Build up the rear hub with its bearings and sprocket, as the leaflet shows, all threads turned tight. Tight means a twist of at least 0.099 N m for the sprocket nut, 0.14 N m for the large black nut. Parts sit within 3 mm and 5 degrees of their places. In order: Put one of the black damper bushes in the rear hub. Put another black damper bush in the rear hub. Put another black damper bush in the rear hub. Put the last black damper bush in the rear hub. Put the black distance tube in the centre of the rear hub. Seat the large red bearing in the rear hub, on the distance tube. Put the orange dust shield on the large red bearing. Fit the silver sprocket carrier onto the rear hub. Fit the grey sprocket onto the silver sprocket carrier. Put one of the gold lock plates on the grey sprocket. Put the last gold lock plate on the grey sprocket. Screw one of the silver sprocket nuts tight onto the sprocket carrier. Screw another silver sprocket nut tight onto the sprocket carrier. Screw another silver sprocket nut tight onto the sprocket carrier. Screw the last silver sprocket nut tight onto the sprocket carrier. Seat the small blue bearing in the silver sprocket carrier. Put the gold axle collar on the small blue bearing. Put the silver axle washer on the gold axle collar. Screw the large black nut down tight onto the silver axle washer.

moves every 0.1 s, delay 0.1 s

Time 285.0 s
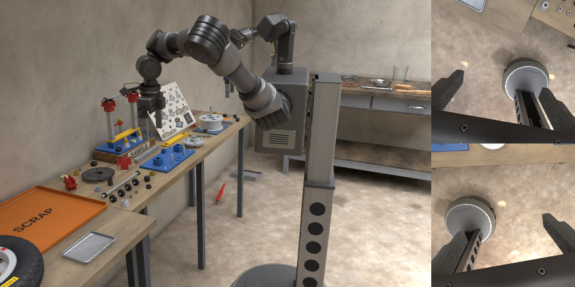C521 R512620754500600500523500597109e571533767 L441606558500600500523500597110e488526517

hold
R500498500 L500498500
R500494500e500494500 L500494500e500494500
R500487500e500487500 L500487500e500487500
R500480500e500480500 L500480500e500480500
R501475500e501477499 L501475500e501477501
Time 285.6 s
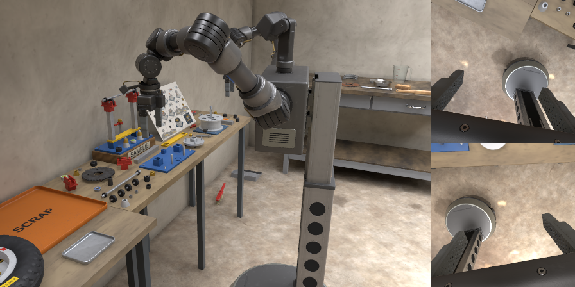C521 R512617754500600500523500597109e571531767 L441603558500600500523500597110e488524517

R500472500e501475498 L500472500e502475501
R500473500e501475498 L500473500e501475501
R500475500e500476499 L500476500e500476501
R500477500e500477500 L500477500e500477500
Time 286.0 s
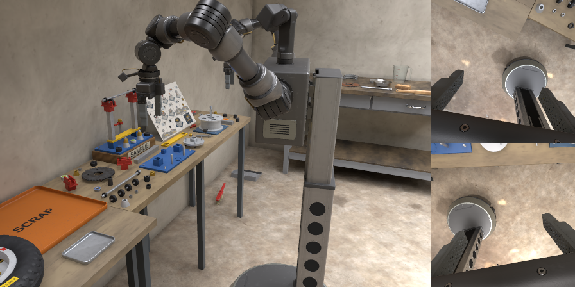C521 R512607754500600500523500597109e571521766 L441593558500600500523500597110e489515517

R500479500e500478501 L500479500e500478500
R500479500e500478501 L500478500e500478500
R500478500e500478500 L500477500e500477500
R500478500e500478500 L500478500e500478499
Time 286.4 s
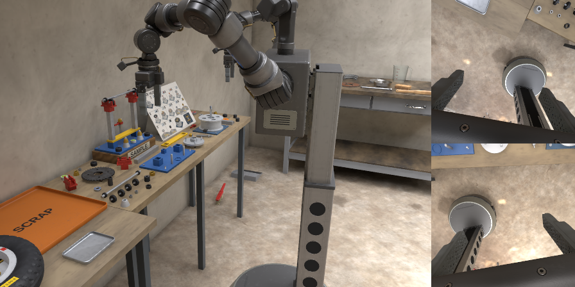C521 R512599754500600500523500597109e571513766 L441585558500600500523500597110e489506517

R500478500e500478500 L500478500e500478499
R500479499e500478501 L501479500e499479499
R500477499e500477500 L500478500e500477500
R500477500e500477500 L500478500e500477500
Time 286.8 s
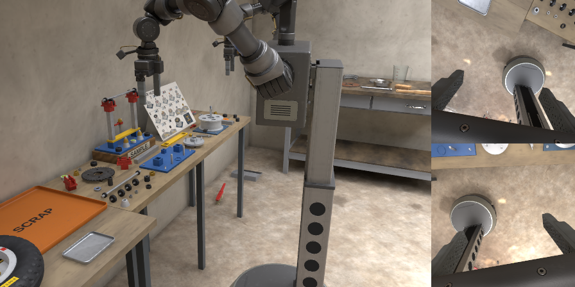C521 R512590754500600500523500597109e571504766 L441576558500600500523500597110e489497517

R500477500e500477500 L500477499e500477500
R500478500e500478501 L500477500e500477499
R501482500e499480502 L500482500e498479498
R501489500e499486503 L500489500e498485498
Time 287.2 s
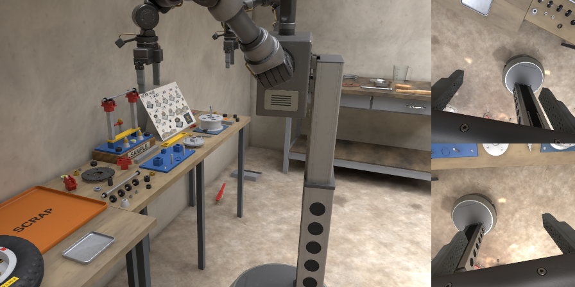C521 R512581753500600500523500597109e571495766 L441567558500600500523500597110e489488517

R500495500
L500499500
hold
hold
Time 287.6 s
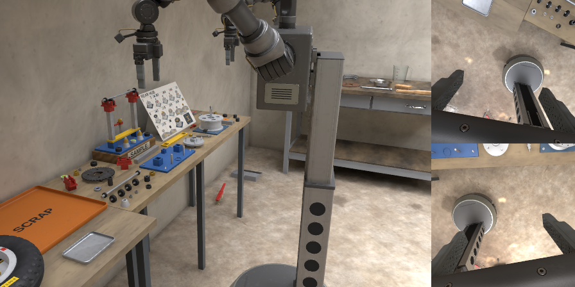C521 R512578753500600500523500597109e571492767 L441565558500600500523500597110e488485517

hold
hold
R500500500
R499502500499500501500
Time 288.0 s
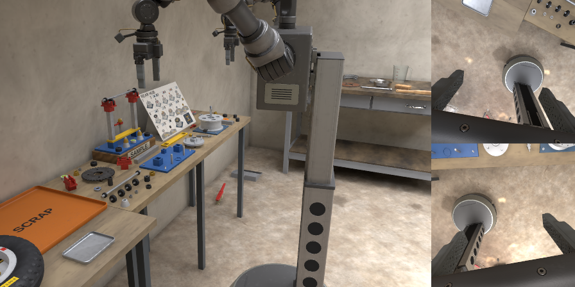C521 R512578753500600500523500597109e571492767 L441564558500600500523500597110e488485517

R497505499498499503500e505504503
R496508499496498504500e508507505
R495510498495498506500e509509506
R494513497494498507500e511512508
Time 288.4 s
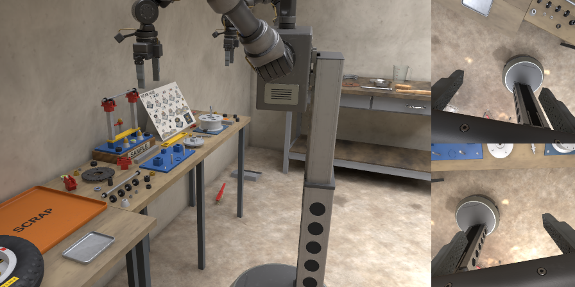C521 R511580753496600497521504598109e572493768 L441564558500600500523500597110e488485517

R492515495493498509500e513514509
R490517493492497510500e514518511
R488517491491497512500e515521511
R485518488490498514500e516524512
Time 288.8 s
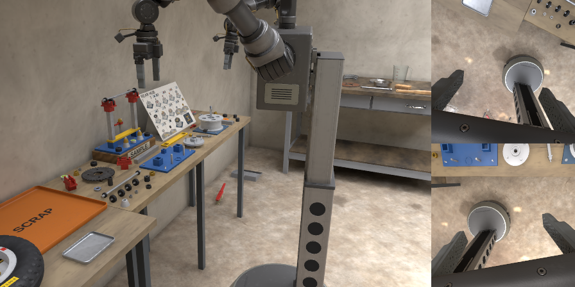C521 R507586751484598487517516597109e577498771 L441564558500600500523500597110e488485517

R483518486489498516500e517528513
R480517483488498517500e516532514
R478515480487499519500e515535513
R475512477486500520500e514538513
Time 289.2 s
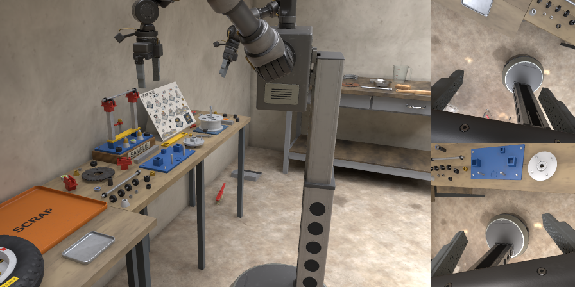C521 R500593746465589472509533594109e582509776 L441564558500600500523500597110e488485517

R473509474485502521500e513541513
R472505473485503522500e509543511
R470502471484505523500
R470497471483506523500
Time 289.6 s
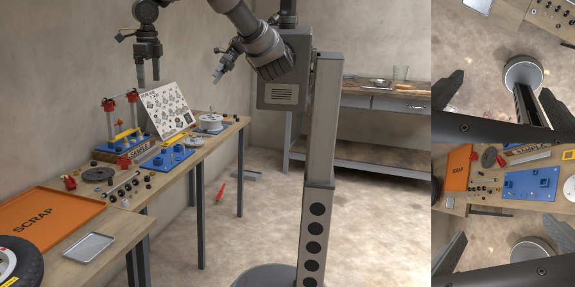C521 R490597736441569458499551586109e587524781 L441564558500600500523500597110e488485517

R470493472482508522500e500550508
R470490474481510522500e494551506
R471488475481511520500
R474488478481513518500
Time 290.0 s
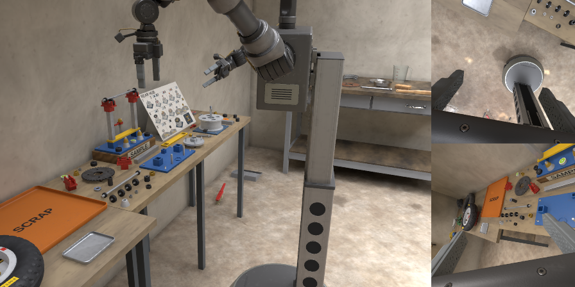C521 R478594725420537453490569572109e587543784 L441564558500600500523500597110e488485517

R476488480480514515500e479550500
R479491481481514512500e472548497
R480492477482512509500e465544496
R482499465487505505500e457541493
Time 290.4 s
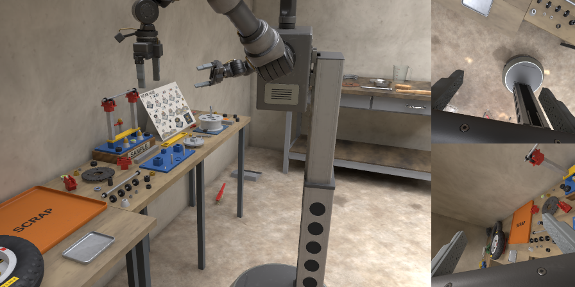C521 R469590718408510462487582555109e579562784 L441564558500600500523500597110e488485517

R485502452498494504500e455528493
R489502439509483504500e454514494
R495503433518475505500e456502495
R503506435523471505500e458491496
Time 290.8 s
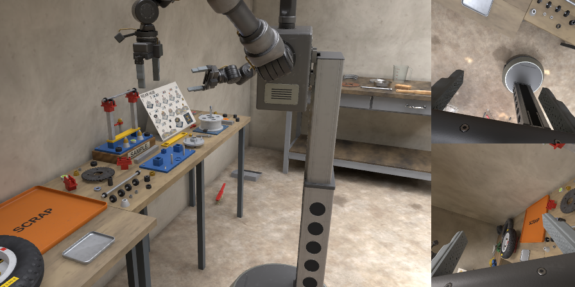C521 R463590698412505453476581553109e562574782 L441564558500600500523500597110e488485517

R509513444527469505500e461483497
R514518456530469504500e464477497
R516522468531470502500e466473497
R516525481532472501500e467469496
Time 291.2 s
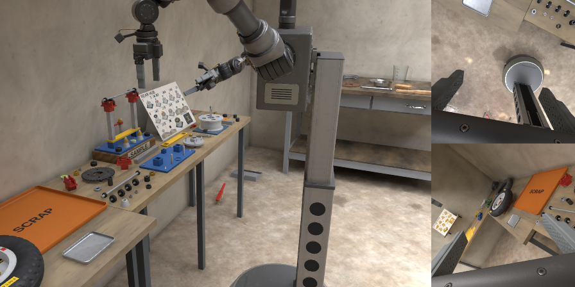C521 R466595677436522427448557563109e547569781 L441564558500600500523500597110e488485517

R515526495532475500500e470467495
R514524507533477500500e472463494
R512521518533479498500
R510516528532482497500
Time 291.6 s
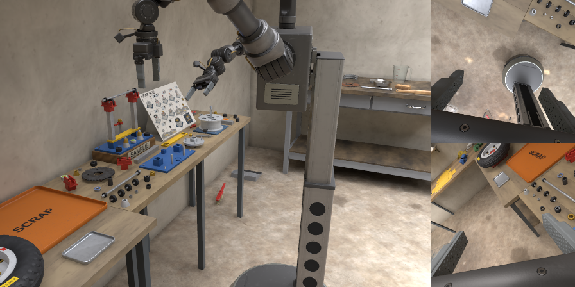C521 R471604676461554426427530561109e535557779 L441564558500600500523500597110e488485517

R508512536531485496500e480459491
R507506541530488496500e483460490
R507501544528491495500e487459490
R507497544525494494500e490462489
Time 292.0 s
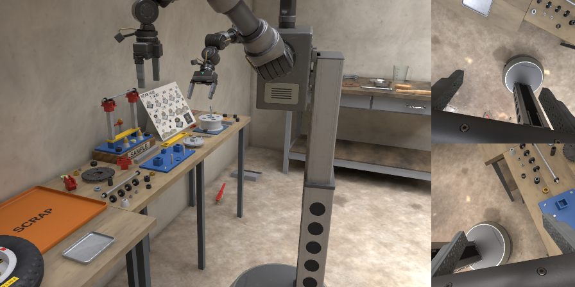C521 R474608690476582448417511554109e527542776 L441564558500600500523500597110e488484517

R508494543523496493500e492461489
R508492539521497493500e492464488
R509491535518499493500e495467489
R509490532515501493500e497470489
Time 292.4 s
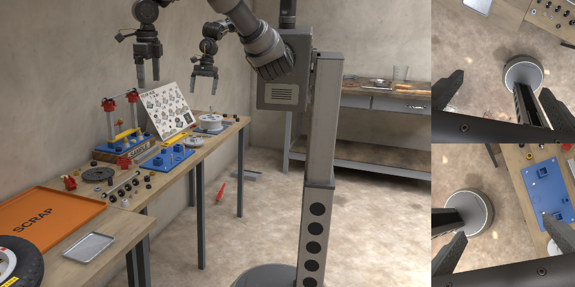C521 R477606706486595473414502551109e525528772 L441564558500600500523500597110e488485517

R510490529513503493500e499472490
R509490525511503494500e500475490
R509491522510503495500e500478491
R508492519508503496500e501481492
